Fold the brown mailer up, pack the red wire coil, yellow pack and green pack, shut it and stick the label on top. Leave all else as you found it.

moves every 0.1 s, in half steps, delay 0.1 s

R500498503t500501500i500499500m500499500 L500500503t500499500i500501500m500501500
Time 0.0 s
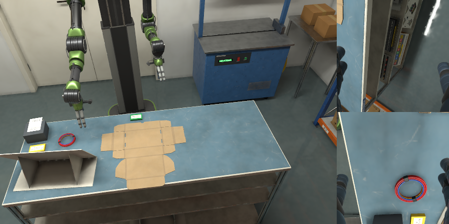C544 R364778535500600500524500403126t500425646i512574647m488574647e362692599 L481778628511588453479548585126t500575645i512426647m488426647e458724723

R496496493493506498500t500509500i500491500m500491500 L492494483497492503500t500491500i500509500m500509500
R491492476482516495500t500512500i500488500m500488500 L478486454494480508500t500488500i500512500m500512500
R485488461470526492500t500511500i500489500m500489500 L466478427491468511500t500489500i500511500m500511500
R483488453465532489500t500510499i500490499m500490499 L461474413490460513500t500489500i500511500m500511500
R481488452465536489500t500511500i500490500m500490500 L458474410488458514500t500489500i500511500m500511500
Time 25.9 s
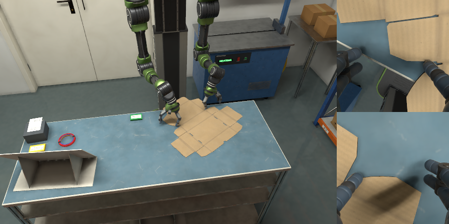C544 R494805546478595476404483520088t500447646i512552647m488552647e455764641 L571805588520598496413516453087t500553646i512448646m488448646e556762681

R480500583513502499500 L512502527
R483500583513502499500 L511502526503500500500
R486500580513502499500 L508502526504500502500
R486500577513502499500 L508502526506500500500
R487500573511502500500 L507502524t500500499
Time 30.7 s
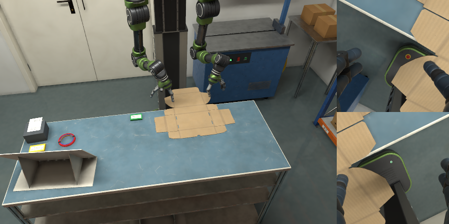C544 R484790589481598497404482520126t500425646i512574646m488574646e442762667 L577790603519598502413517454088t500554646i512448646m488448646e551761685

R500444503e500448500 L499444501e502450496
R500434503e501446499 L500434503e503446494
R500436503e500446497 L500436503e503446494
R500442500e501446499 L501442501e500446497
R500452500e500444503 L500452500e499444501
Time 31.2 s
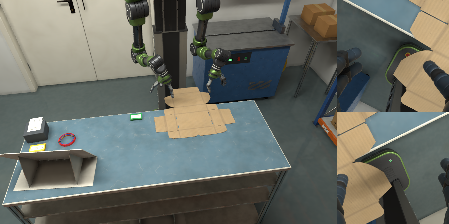C544 R484780590481598497404482520126t500425646i512574646m488574646e442754667 L577780603519598501413517454088t500554646i512448646m488448646e551753685

R500468500e497454506 L499468501e498454504
hold
hold
hold
L500498500500500500500
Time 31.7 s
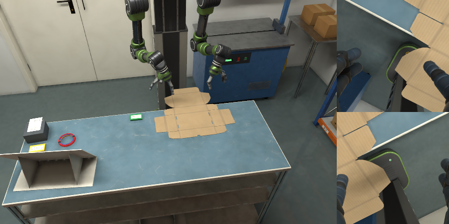C544 R484774589481598497404482520126t500425646i512574646m488574646e442746667 L577774603519598502413517454088t500554646i512448646m488448646e551745685

hold
hold
R490498496494486503500 L497498489500496503500t500505500i500494500m500494500
R480498488487470507500 L495498474500492503500
R474496481481458510500 L492498463498488504500t500505500
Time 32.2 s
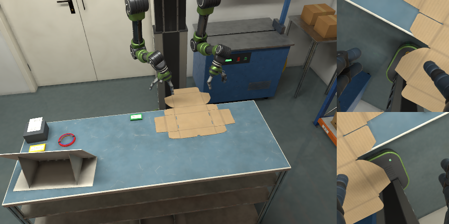C544 R484774589481598496403482519126t500425646i512574646m488574646e442746667 L577774602518598502413517453089t500554646i512448646m488448646e551745685

R471496478480454511500 L492498457499488501500i500497500m500497500
R469496477480454511500 L492498457497488503500
R468498478480454511500 L492498457497488503500i500499500m500499500
R468498478479454512500 L491498459497488503500
R468498478479454512500 L491498459498486504500
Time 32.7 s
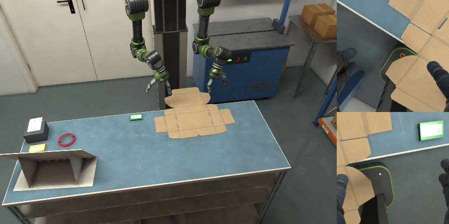C544 R478773584478595477403476492126t500425646i512574646m488574646e442745671 L575774594516599502417515446100t500559646i512442647m488442647e555746678

R468498478479452512500 L490498457498486504500
R468498478480452511500 L491498459498488504500
R468498478480452511500 L492498457497488503500
R468498478480454511500 L492498457497488503500
R468498478479454512500 L491498459497488503500
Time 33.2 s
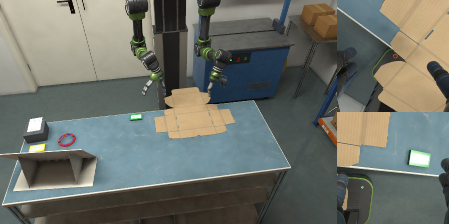C544 R472773579483588457413466465126t500425646i512574646m488574646e443744675 L573774585513599503422512439100t500559646i512442647m488442647e558747671

R468496478479454512500 L491496459497488503500
R467496477479454512500 L491496459497488503500
R467498477480454511500 L491498459498488504500
R467498477480454511500 L492498457498486504500
R467498477480454511500 L492498457498486504500
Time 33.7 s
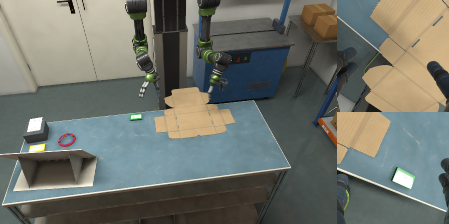C544 R465772574493580440431453445126t500425646i512574646m488574646e447743679 L571773576511599503427510432100t500559646i512442647m488442647e560748665

R467498477479454512500 L492498457497486503500
R467498477479452512500 L491498459497488503500
R467498477479452512500 L491498459497488503500
R467498477479454512500 L491496459497488503500
R466498479479454512500 L491498459497488503500
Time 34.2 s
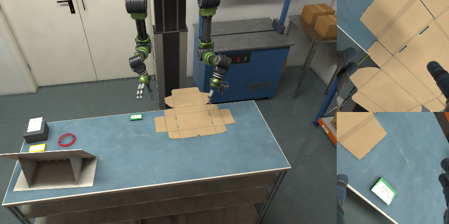C544 R459772568509570430456439434126t500425646i512574646m488574646e453743679 L570773567508600503434508425100t500559646i512442647m488442647e561748658

R468498481479454512500 L491498459497488503500
R466498482479454512500 L491498459498488504500
R466500485479454512500 L491496459498488504500
R466500488479454512500 L491496459498488504500
R466502491476456512500 L491498459497488503500
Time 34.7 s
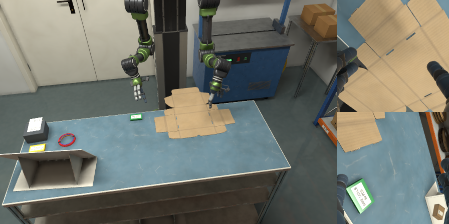C544 R453772564527561425483427434126t500425646i512574646m488574646e457744674 L568773558506600503440506420100t500559646i512442647m488442647e562747651

R466502491476456512500 L492498457497486503500
R466502494476456512500 L491498459497486503500
R466502494476456512500 L492498457497486503500
R466502494474456511500 L491498459497488503500
R468502495474456511500 L491498459497488503500
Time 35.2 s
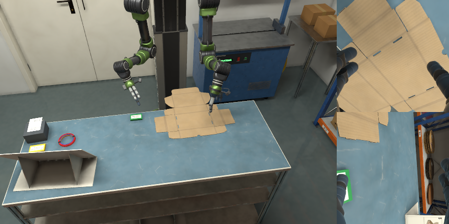C544 R446772562546552428509416446126t500425646i512574646m488574646e459746668 L566773549503600502448503415100t500559646i512442647m488442647e563746644

R466502494474456511500 L491496459498488504500
R468502495476456512500 L492496460498488504500
R466502494476454512500 L494496459497488503500
R469502494476454512500 L494498459497488503500
R469502494477458511500 L492498460497488503500
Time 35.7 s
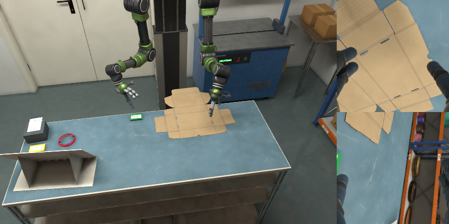C544 R440772560564544437530410468126t500425646i512574646m488574646e457747660 L564773541501600501455502410100t500559646i512442647m488442647e563744637

R477500497483470508500 L494498473
hold
L500498497500498500500
hold
hold
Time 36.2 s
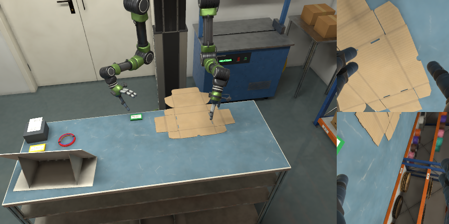C544 R436773559574541446539409485126t500425646i512574646m488574646e454748654 L563772535500600500460500408100t500559646i512442647m488442647e563743633

hold
hold
B499501500
B494507501
L500498503 B485517502
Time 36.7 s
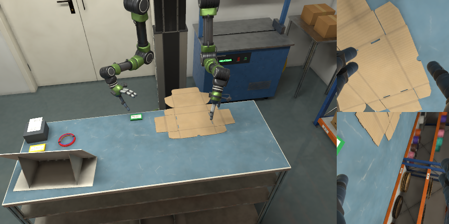C544 R436773559574541446539409485126t500425646i512574646m488574646e454748655 L563773535500600501461501408100t500559646i512442647m488442647e563743633

B474529504
B466538505
B463542506
B464541505
B469535505
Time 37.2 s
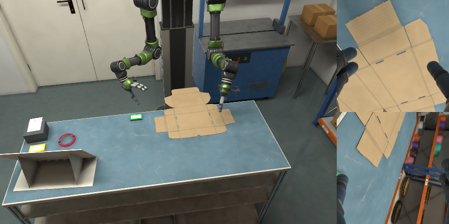C544 R453772576574541447540409485126t500425646i512574646m488574646e467748669 L581772554500600500462500407100t500559646i512442647m488442647e577743649

B479524503
B490511502
hold
hold
hold
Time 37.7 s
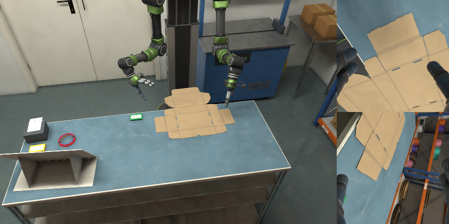C544 R461773583575541448540409485126t500425646i512574646m488574646e476748679 L589772562500600500463500407100t500559646i512442647m488442647e586743660

hold
hold
hold
hold
hold
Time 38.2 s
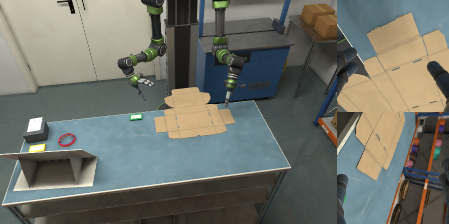C544 R461772584575541448540409486126t500425646i512574646m488574646e476748679 L589772562500600500463500407100t500559646i512442647m488442647e586743660

hold
hold
hold
hold
R508540520503496494500 L501522501
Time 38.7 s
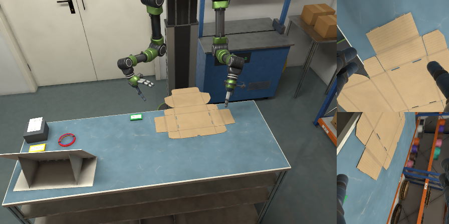C544 R461773583575541448540409485126t500425646i512574646m488574646e476748679 L589772562500600501463500407100t500559646i512442647m488442647e586743660

R515582539509492489500 L500546500
R519618554512488483500 L500566500
R521628560512486483500 L500572500
R521632560512486483500 L500572500
R521632560512486483500 L501572499
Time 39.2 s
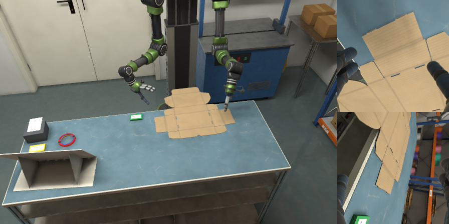C544 R464791591582537455532407483126t500425646i512574646m488574646e478747680 L589783562500600501463501407100t500559646i512442647m488442647e586743662

R521634557512486483500 L501572499
R520634556509486483500 L500574500497502500500
R522634551506486483500 L500572500
R529632550503488483500 L500566500
R548624548502488482500 L500550500
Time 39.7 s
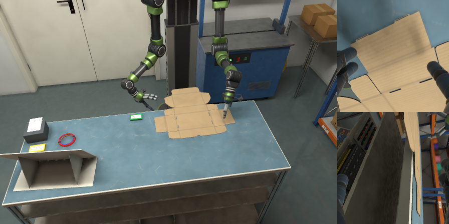C544 R469818602590528466522404480126t500425646i512574646m488574646e475748676 L589798561500600500462500408100t500559646i512442647m488442647e586744663

R574610545502488482500 L501532501
R600586543500488483500 L501518501
R618562542499488484500 L500514503
R631536541497490486500 L500512503
R638514540496490487500 L500512503
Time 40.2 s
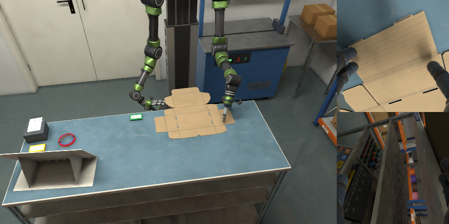C544 R486837611595515474510402482126t500425646i512574646m488574646e469747669 L589804561500600500462500408100t500559646i512442647m488442647e586744663

R641498540497492489500 L500512503
R642492538496492490500 L501512501
R641490537495494489500 L501510501
R642490536495494489500 L500510500
R641492534496496487500 L499512501
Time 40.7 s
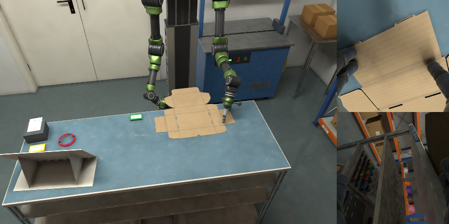C544 R515837618598507480504401485126t500425646i512574646m488574646e474748677 L589807561500600500462500408100t500559646i512442647m488442647e586744663

R634492533497496489500 L499512501
R597496523
R555496514
Li500502501m500502501
hold
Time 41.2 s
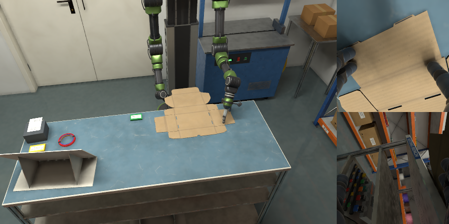C544 R535836623598501482498401486126t500425646i512574646m488574646e473748679 L589807561500600500462500408101t500559646i512441646m488441646e586743662

hold
Li500503501m500503501
Lt500501499
R500496500
R501482499500498500500
R504462496501496499500 Li500504501m500504501
R506440497507498499500
